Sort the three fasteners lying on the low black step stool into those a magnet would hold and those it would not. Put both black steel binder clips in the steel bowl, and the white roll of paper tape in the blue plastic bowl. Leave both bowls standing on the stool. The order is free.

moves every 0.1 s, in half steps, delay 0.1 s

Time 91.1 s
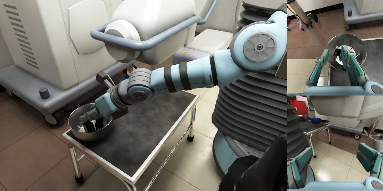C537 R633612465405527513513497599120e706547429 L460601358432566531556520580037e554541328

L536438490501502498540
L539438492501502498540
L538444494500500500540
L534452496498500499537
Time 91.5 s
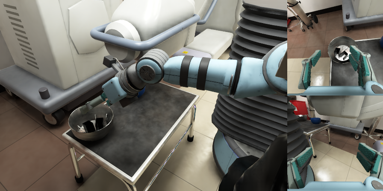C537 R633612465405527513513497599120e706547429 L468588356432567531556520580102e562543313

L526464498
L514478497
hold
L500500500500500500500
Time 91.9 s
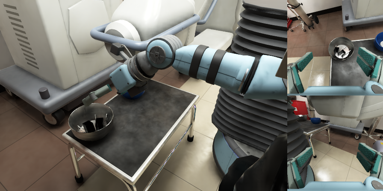C537 R633612465405527513513497599120e706547429 L472583356433568530556520580120e563542309

hold
hold
hold
hold
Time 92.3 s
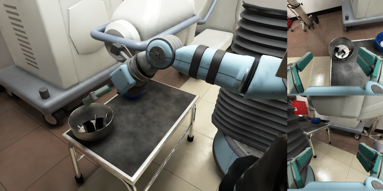C537 R633612465405527513513497599120e706547429 L472583356433568530556520580120e563542309

hold
hold
hold
hold
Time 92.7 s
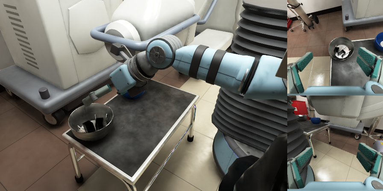C537 R633612465405527513513497599120e706547429 L472583356433568530556520580120e563542309

hold
hold
hold
hold
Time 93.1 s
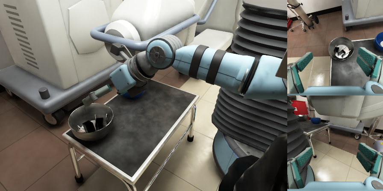C537 R633612465405527513513497599120e706547429 L472583356433568530556520580120e563542309

done
